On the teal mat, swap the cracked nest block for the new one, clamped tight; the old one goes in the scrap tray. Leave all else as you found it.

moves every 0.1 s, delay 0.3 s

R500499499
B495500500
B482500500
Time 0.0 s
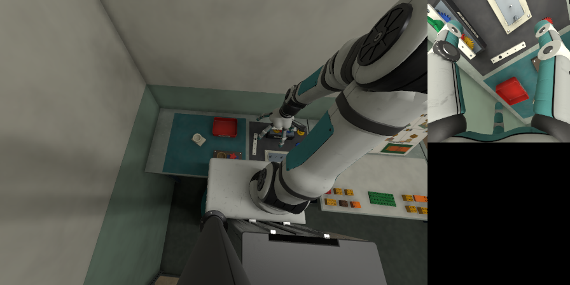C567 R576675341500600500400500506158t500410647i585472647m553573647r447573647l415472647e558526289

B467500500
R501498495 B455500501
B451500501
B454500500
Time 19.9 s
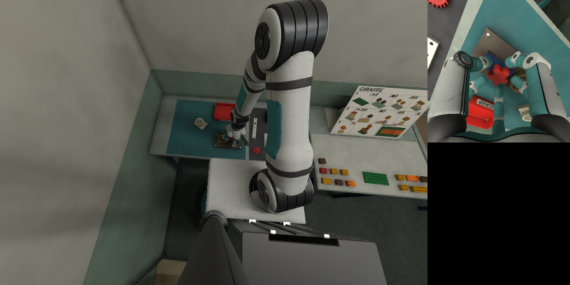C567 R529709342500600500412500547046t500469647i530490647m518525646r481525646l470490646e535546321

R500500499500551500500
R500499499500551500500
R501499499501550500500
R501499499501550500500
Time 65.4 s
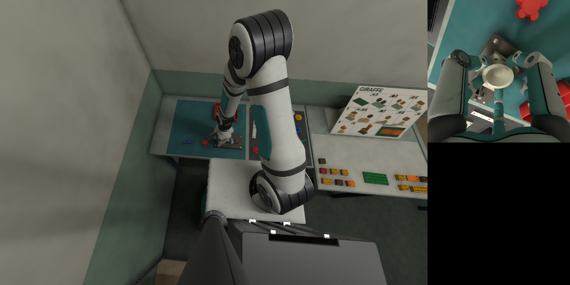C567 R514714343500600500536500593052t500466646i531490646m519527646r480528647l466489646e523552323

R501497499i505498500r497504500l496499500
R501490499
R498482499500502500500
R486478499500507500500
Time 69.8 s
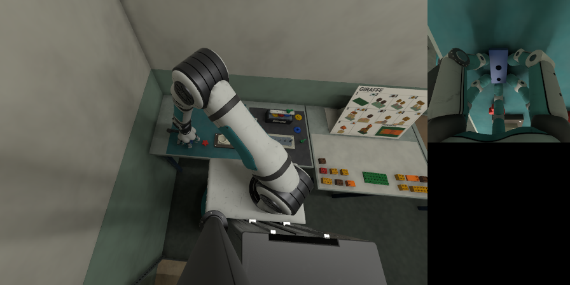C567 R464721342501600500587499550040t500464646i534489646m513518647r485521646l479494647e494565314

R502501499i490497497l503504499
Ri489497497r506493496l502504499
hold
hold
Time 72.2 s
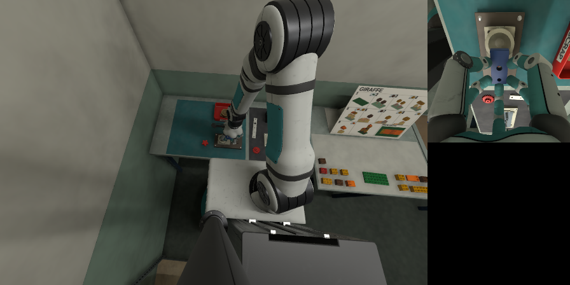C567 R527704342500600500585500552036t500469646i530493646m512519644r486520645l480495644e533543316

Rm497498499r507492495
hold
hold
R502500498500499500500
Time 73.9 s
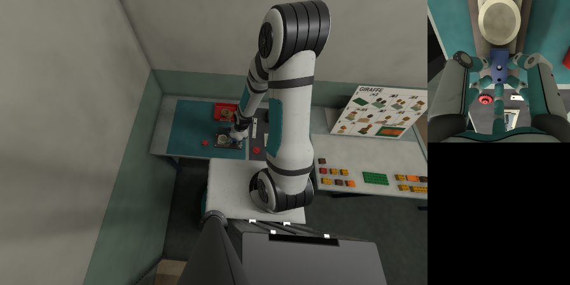C567 R533711341500600500585500553036t500469646i530493646m512519645r486520645l480495644e537548324

R501504500
R501502499
hold
hold
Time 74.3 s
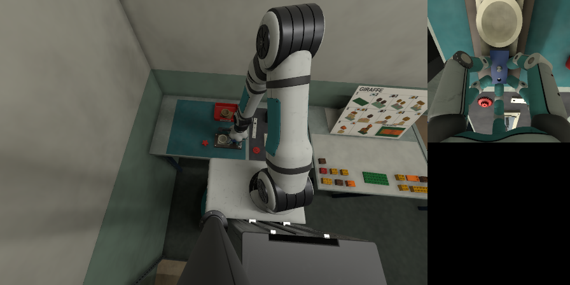C567 R533714341500600500585500553036t500469646i530493646m512519644r486520645l480495644e537550326

Rt500507497i491497497m498499499r506494496l502501499
Rt500502499i497499499m499499500r502498499l501500500
Rt500499500i501500500m500501500r500501500l499500500
Rm500501500
Rt500499500i500499500m500501500r499501500l498500500
Rt500499500i500499500m501501500
Rt500497500i502498500m502503500r498502500l497499500
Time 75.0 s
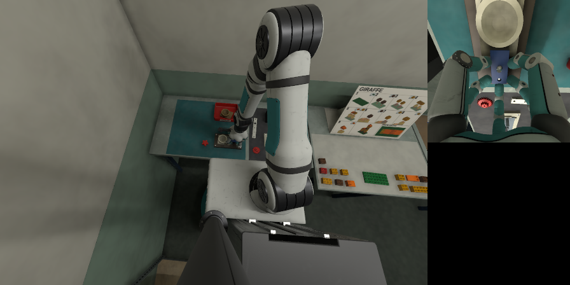C567 R533714341500600500585500553038t500467646i532494646m513519645r486521645l479494644e537551326

Rt500493500i507495500m506508500r494507500l491497501
Rt500488500i511492500m509512501r491511501l485494502
Rt500485500i512493500m510513501r490512501l483493502
Rt500490500m508510501r493510501l486494501
R500497499t500496500m505506501
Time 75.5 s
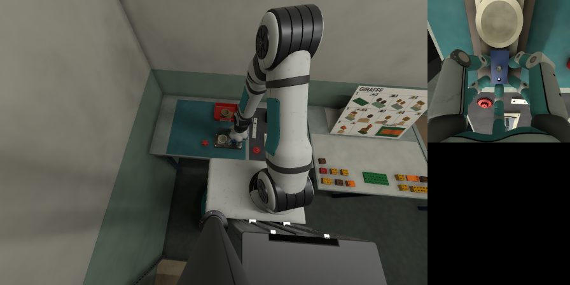C567 R533714341500600500585500553045t500465646i535492646m515523645r484524645l475494644e537551326

R500488499500497500500t500502500i503499501r498503500
R497479499500491500500t500503500i500500501
R481477498500475500500i498500500m501501500
R463481496500458500500i497501500
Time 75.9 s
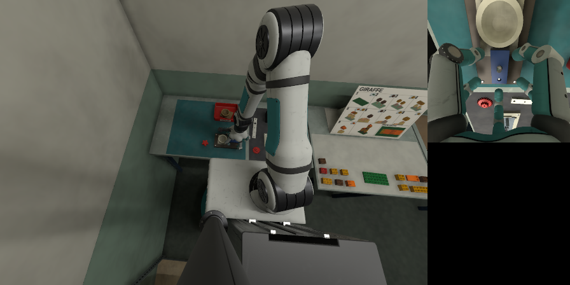C567 R533714341500600500585500553075t500451646i545485646m525536646r474536647l458487646e537550326

R451490496500450500500
R447497497500447501500
R445499497499446501500
R446500496499447500500
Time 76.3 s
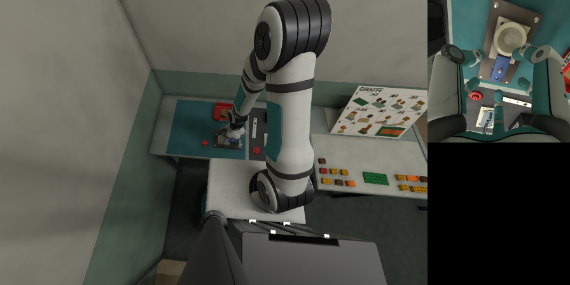C567 R525705341501600500560499580075t500454646i545485647m527537647r473537647l457486646e532544317

R450503496500451501500
R456506496500456501500
R472510497500467501500
R487513498500478501500
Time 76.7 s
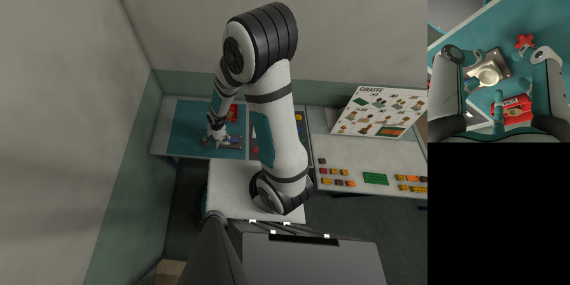C567 R501704339501600500484500599076t500454646i544486647m527537647r473537647l457486646e518545312

R497509500500489501500
R500503500
hold
R500499499500500500500
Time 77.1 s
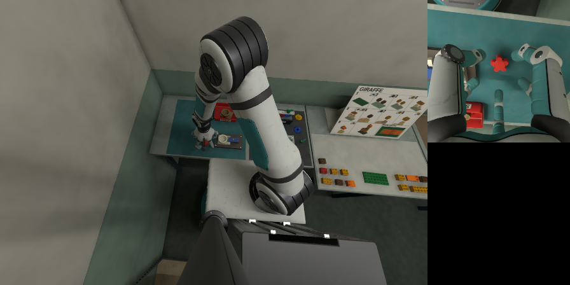C567 R488709338500600500437500578076t500454646i544486647m527537647r473537646l457486646e510550312

hold
R501499499
R501500499t500501500i498500500m499499500r501499500l501500500
R501506499t500505500i495502500m497496500r503496500l505501500
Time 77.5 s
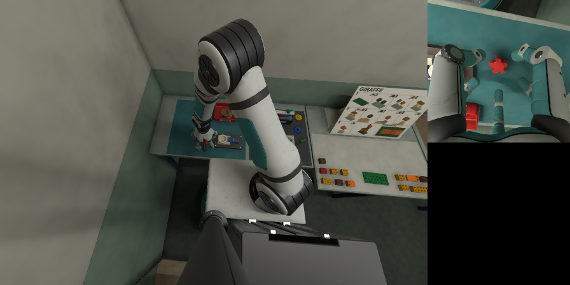C567 R488710338500600500434500575076t500454646i544486647m527537647r473537646l457486646e509551313

R501513499500499500500t500508500i492503500m495493500r505493500l508503500
R501516500t500510500i490503500m494491500r506491500l510503500
R502515499t500501500i497501500m499498500r501498500l502501500
R502511499t500505499i492502498m496494498r504494498l507502498
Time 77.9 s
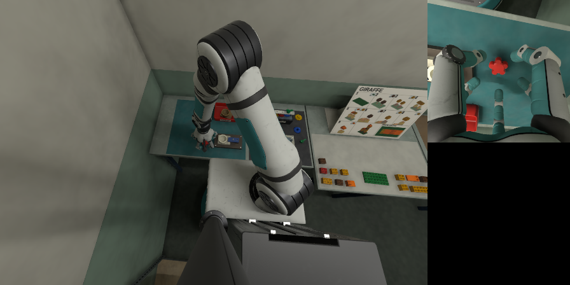C567 R487712338500600500434500575070t500457646i541487647m525535647r475535646l459486646e508552314

R501507499t500502500i498501500m499498500r501498500l502501500
R501503499t500504500i497501500m498497500r502497500l503501500
Rt500500501m500499500r500499500
Rt500504499i493502498m496495498r504495498l506502498
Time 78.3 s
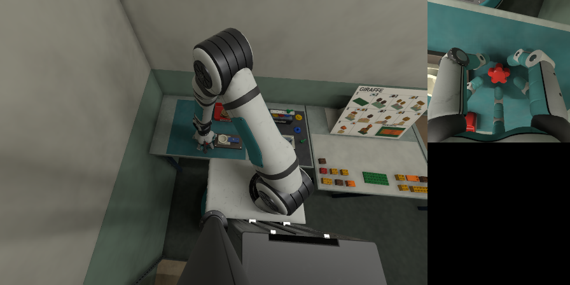C567 R488718338500600500434500575055t500463646i533489646m521529646r479528646l467489646e506557317

Rt500502500i499500500m499499500r501500500l501500500
Rt500504499i495501499m497497499r503497499l504501499
Rt500501500i500500501m500501501r500500501l499500501
Rt500504501i497501501m498498501r502497501l503501501
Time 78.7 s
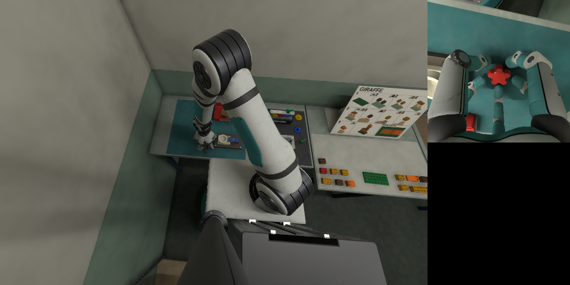C567 R488719338500600500434500575047t500468646i529490646m518525645r482525645l470490645e505558317

Rt500507501i494502501m497495501r503495501l506502501
Rt500510501i491503501m495492501r505492501l509503501
Rt500511500i489504500m494491500r506491500l511504500
Rt500511500m493490500r507491500l511504500
Rt500501499i498501499m496495499r501499499l503501499
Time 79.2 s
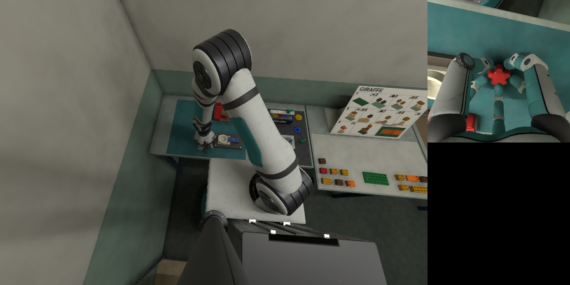C567 R488719338500600500434500575038t500473647i525492647m516522647r484522647l474492647e505558317

Rt500510494i485505491m492489492r509488492l514504492
Rt500520487i472509481m484478482r516477482l526508482
Rt500527483i465511473m479472474r521471474l534511474
Rt500526483i465511473m480472474l533511474
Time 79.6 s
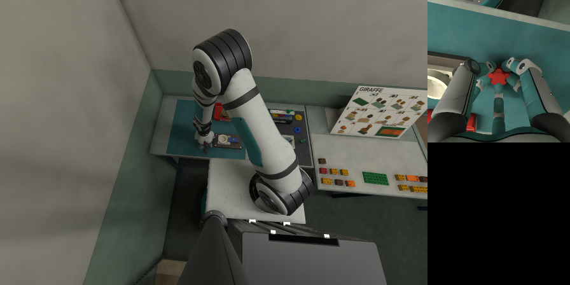C567 R488718338500600500434500575027t500479648i520493648m513517648r487518648l479493648e505558317

hold
Ri466510474m481472475
R500498499
R500490499500497501500
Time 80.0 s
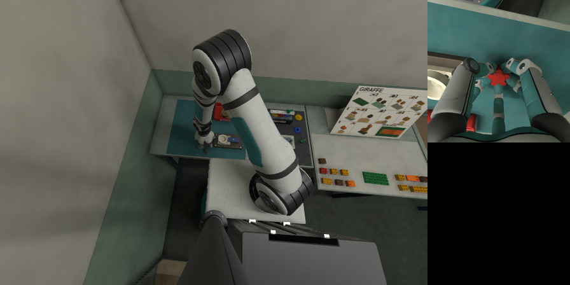C567 R488719338500600500434500575022t500481646i518495646m511516646r488516646l482494646e505558317

R502480499500490501500
R506472500500474500500
R511468500500459500500
R518472501500454500500
R525478501500455500500
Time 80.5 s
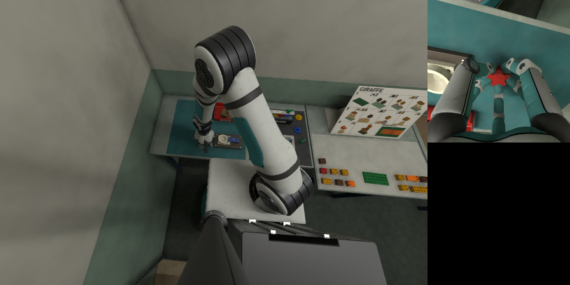C567 R488713338500600500425500566022t500481646i518494646m511516646r489516646l482494646e509552314

R529486501500456500500
R531493502500456500500
R532497502500456499500
R533498501501457499500
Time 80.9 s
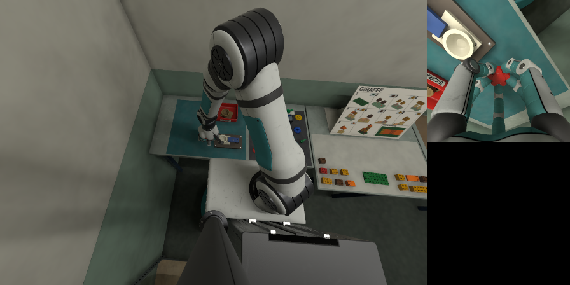C567 R495703339500600500401500513022t500481646i518494646m511516646r489516646l482494646e516545311

R533499501501457500500
R532499502500458500500
R531499502500458500500l532509476
R531501501500458500500
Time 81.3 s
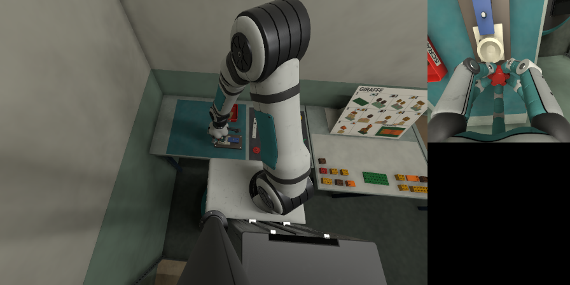C567 R509701340500600500413500450022t500481646i518494646m511516646r489516646l482494646e524542312

R531502501500459500500
R525505501501464499500
R516510500501472499500
R508510499500483500500
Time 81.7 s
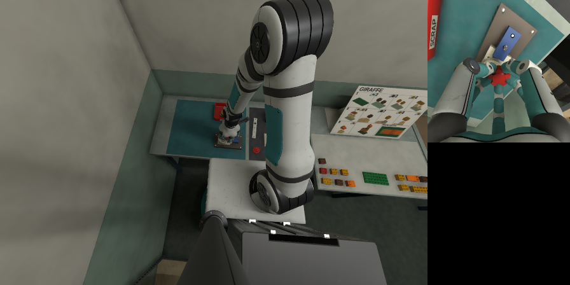C567 R522702342499600500460499408022t500481646i518494646m511516646r489516646l482494646e532541314

R503505499500493500500
R501500499
hold
Ri466509474m482471475
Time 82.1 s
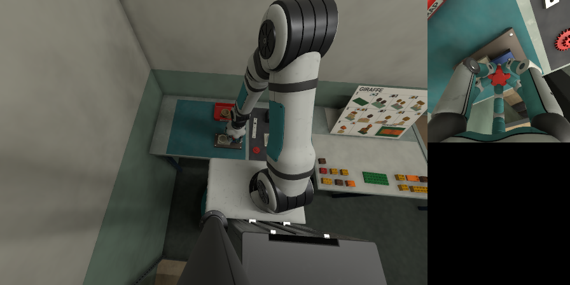C567 R529705342500600500501500400022t500481646i518494646m511516646r489516646l482494646e536544319

R501500499
R501502499
R501503499
R500503499
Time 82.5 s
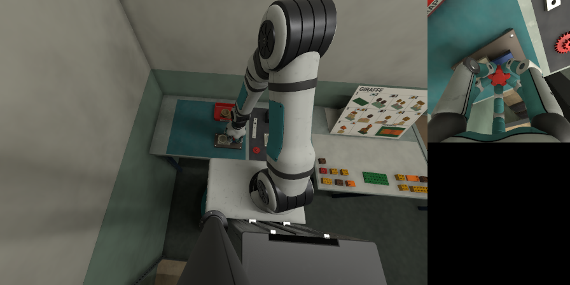C567 R529706342500600500502500400022t500481646i518494646m511516646r489516646l482494646e536544319

R500503499
R501504499
R501504500
hold
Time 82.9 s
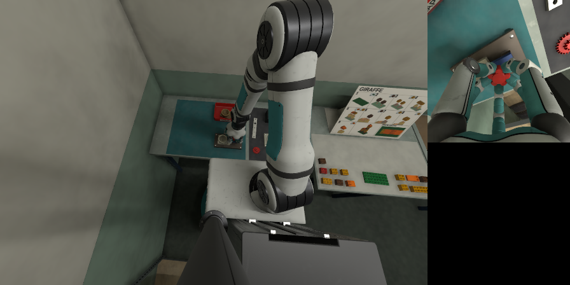C567 R529707342500600500502500400022t500481646i518494646m511516646r489516646l482494646e535545320

hold
R501500499500522500500
R501500499500544500500
R501500499500552500500
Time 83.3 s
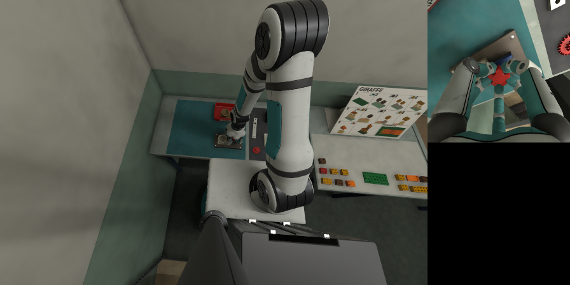C567 R529708342500600500502500400022t500481646i518494646m512516646r489516646l482494646e535546321

R501500499500553500500
R501500499500553500500
R501500499500552500500
R501500499500552500500
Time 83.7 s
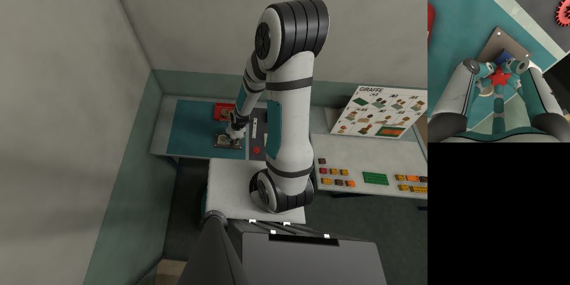C567 R529708342500600500453500412022t500481646i518494646m512516646r489516646l482494646e535546321

R501500500500553500500
R501500500500553500500r518472476l532508476
R501500500501553500500
R501500500501553500500
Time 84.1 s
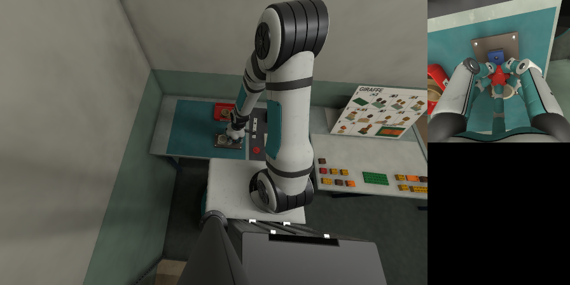C567 R529708342500600500404500472022t500481646i518494646m512516646r489516646l482494646e535546321

R501500500500552501500
R501500500500552501500
R501500500501553500500
R501500500501553500500
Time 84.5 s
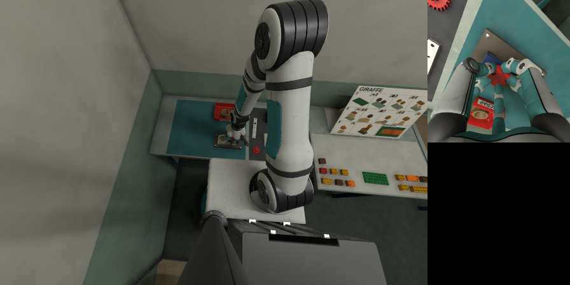C567 R529709342500600500418500558022t500481646i518494646m512515646r489516646l482494646e535546322

R501500500500553500500
R501500500500553500500
R501500500500553500500
R501500500501552500500
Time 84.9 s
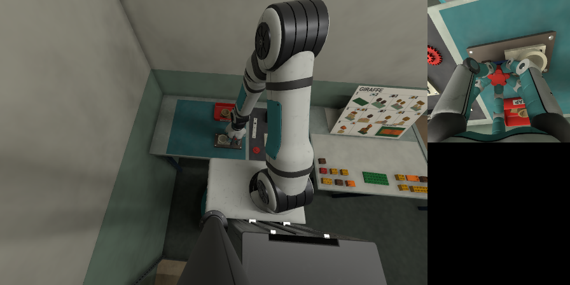C567 R529709342500600500474500597022t500481646i518494646m512515646r489516646l482494646e535546322

R501500500501552500500
R501500500500553500500
R501500500500553500500
R501500500500553500500
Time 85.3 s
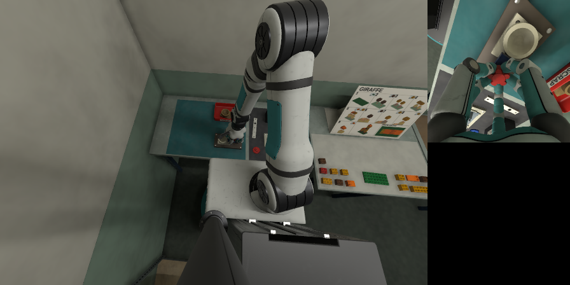C567 R529709342500600500559500581022t500481646i518494646m511515646r489516646l482494646e535546322

R501500500500552500500
R501500500500552499500
R501500500500553499500
R501500500500554500500
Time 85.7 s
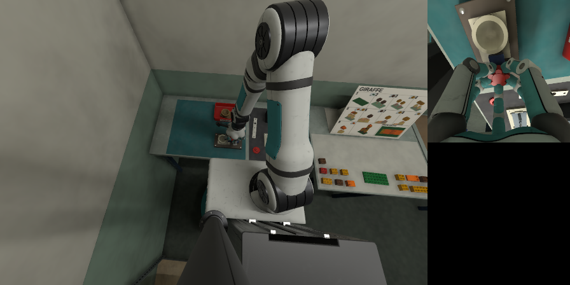C567 R529709342500600500597500524022t500481646i518494646m511515646r489516646l482494646e535546322

R501500500500553500500
R501500500500552500500
R501500500500539500500
R501500500500518500500
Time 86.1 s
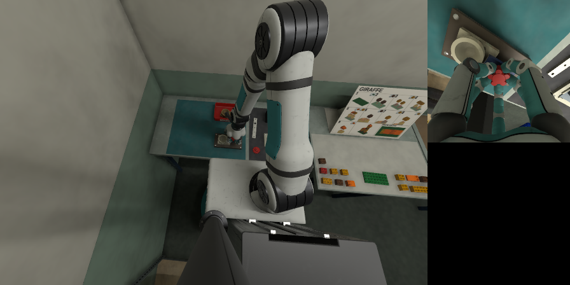C567 R529709342500600500585500448022t500481646i518494646m511515646r488516646l482494646e535546322

hold
hold
R501499500t500518490i474507484m487478484r513480486l524506485
R501498500500500500500t500506497i492502496m496493496r504494496l508502496
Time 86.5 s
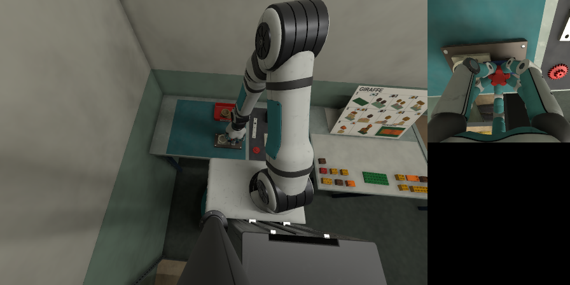C567 R529709342500600500545500411022t500481646i518494646m511516646r489516646l482494646e535546322

R501498500500501500500t500499500i500500501m500500501r501500500l500500501
Ri500500499m500500499r500500499l500500499
Rt500500499i500500499m500500499r500500499l500500499
R501499499500499500500t500500499i500500499m500500499
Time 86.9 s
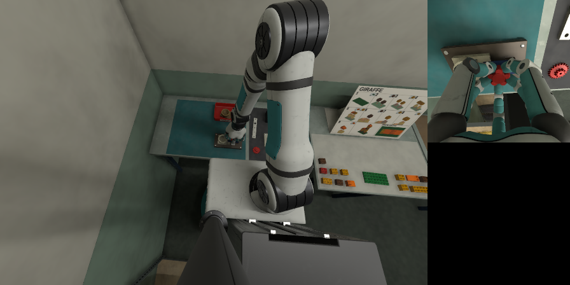C567 R529708342500600500544500410025t500480647i519494647m512517647r488517646l480494647e535546321

Rt500497499i502499499m502501499r499501499l498499499
R501498499500495500500t500493500i508497500m504505500r496505500l494497500
R501499499500477500500t500489500i512496500m507508500r494509500l490496500
R501499499500458500500t500492500i509497500m505507500r495507500l492497500
R500499499500449500500t500497500i504499500m503504500r498503500l496499500
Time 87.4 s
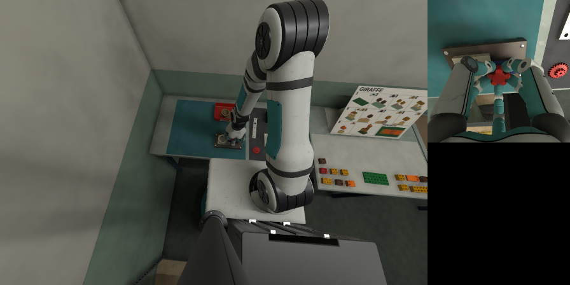C567 R529708342500600500544500410029t500478646i521493646m513519646r486519646l478494646e535546321

R500499499500448500500
R501500499500448500500r500500501l500500501
R501500499500448501500
R501499499500448501500
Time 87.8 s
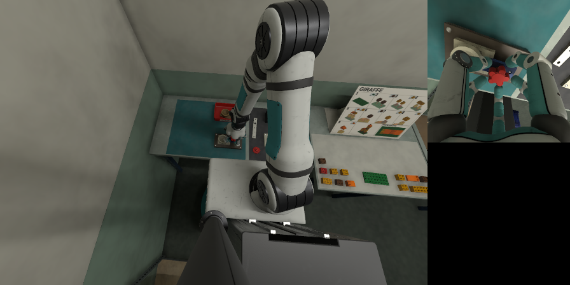C567 R529708342500600500584500445047t500468646i531490646m519526646r481526646l470490646e535546321

R501499499500447500500
R501499499500447500500
R501499499500448500500
R501499499500448500500
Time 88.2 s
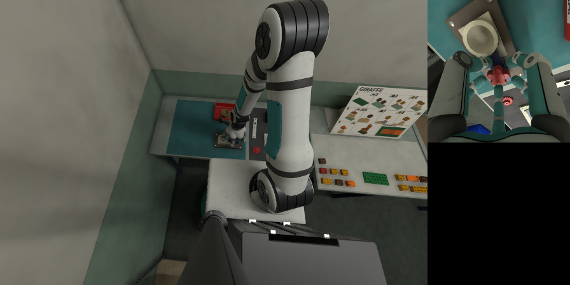C567 R529708342500600500595500530047t500469646i531490646m519526646r481526647l470490647e535546321

R501499499500448500500
R501499499500448500500
R501500499500448500500
R500500499500448500500
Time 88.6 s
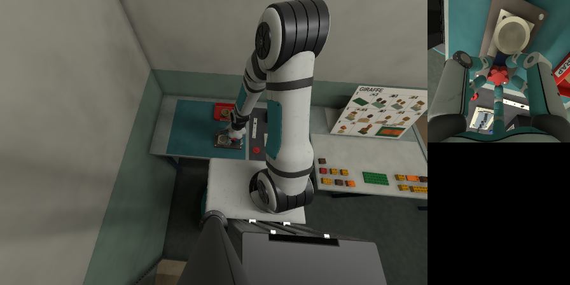C567 R529708342500600500554500584047t500469646i531490646m519526646r481526647l470490647e535546321

R500499499500448500500
R501499499500448500500
R501499499500448500500
R501499499500448500500
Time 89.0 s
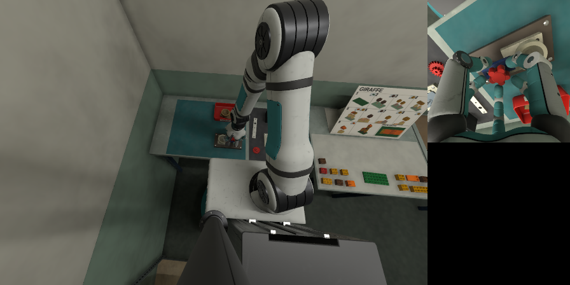C567 R529708342500600500479500598047t500469646i531490646m519526646r481526647l470490647e535546321

R501499499500448500500
R501499499500448500500
R501499499500448500500
R501499500500448500500
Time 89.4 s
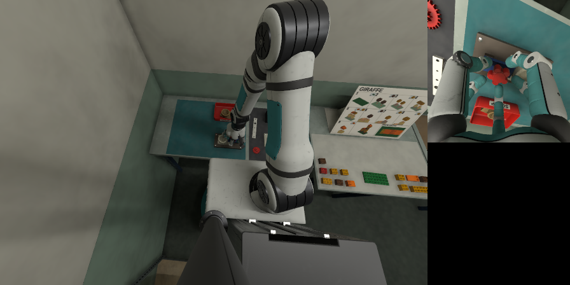C567 R529708342500600500416500554047t500469646i531490646m519526646r481526647l470490647e535546321

R501500500500448500500
R501500499500448500500
R500499499500448500500
R500499499500448500500
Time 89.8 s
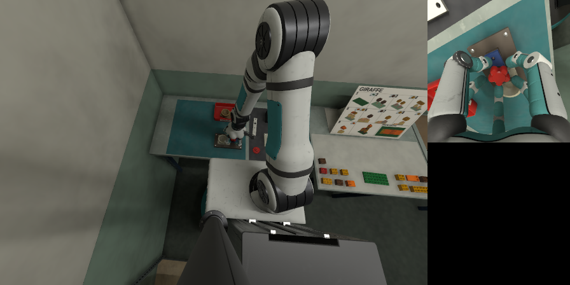C567 R529708342500600500402500479047t500469646i531490646m519526646r481526647l470490647e535546321

R501499499500448500500
R501499499500448500500
R501499499500461500500
R501499499500482500500
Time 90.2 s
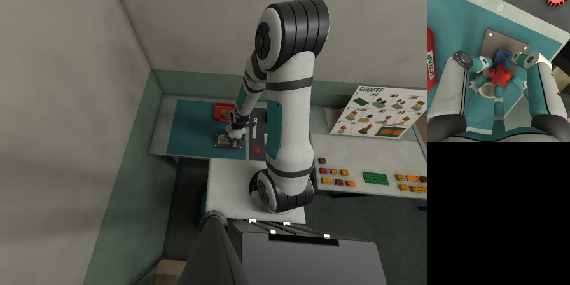C567 R529708342500600500446500416047t500469646i531490646m519526646r481526647l470490647e535546321

hold
hold
R501499499500502501500t500501501i499500501m499499501r502498500l503501500
Rt500504501i496501501m497496501r503495500l505502500
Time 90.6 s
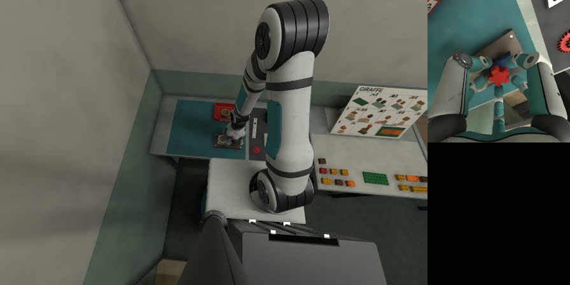C567 R529708342500600500499500400047t500469646i531490646m519526646r481526647l470490647e535546321

R501500499500502500500t500504500i495501500r503495500l506502500
R501500499500502500500t500506500i494502500m497495500r503495500l506502500
R500499499500502500500t500505500i494502500m496495500r503496500
R501499499500506500500t500503498i495502497m497496497r503496497l505502497
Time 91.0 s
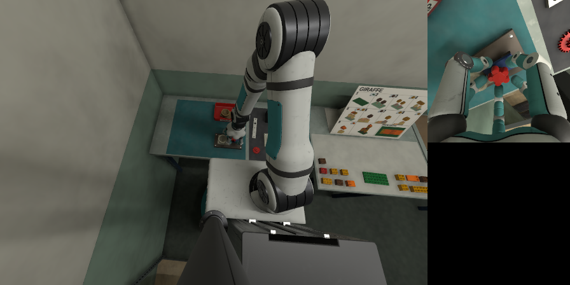C567 R529708342500600500497500400044t500470647i530490647m518525647r483524647l472491647e535546321

R501499499500524500500t500506496i491503494m493492494r506491494l510503494
R501500499500543500500i491503494m493492494r506490494l511503494
R501499499500552500500t500508496i490504495m492491494r507489494l512504494
R501498499500553500500t500509496i487505494m491489493r508488493l514505493
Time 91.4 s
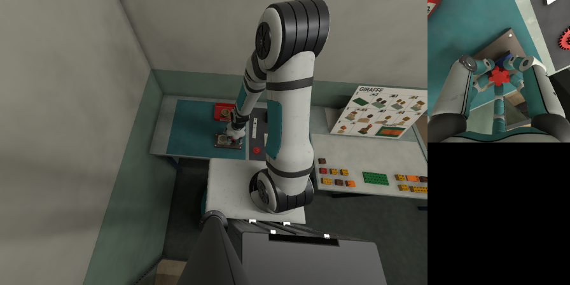C567 R529708342500600500492500400036t500474647i525492647m516521648r485521647l475492647e535546321

R501498499500553500500t500510495i486505493m490487492r509486492l516505492
R501498499500553500500t500511495i485505493r510486492
R501498500500553499500
R501498500500552499500
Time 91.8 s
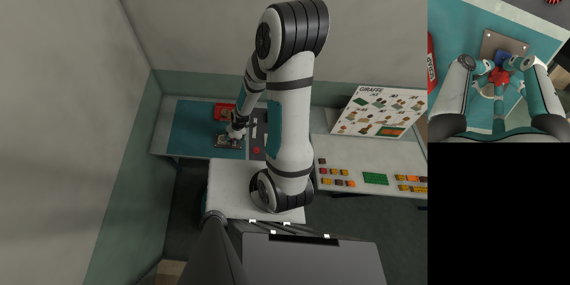C567 R529709342500600500429499430034t500475646i524492645m515520646r485520646l476492646e535546321

R501498499500553500500
R501498499500552500500
R501498500500551500500
R501498500500551500500
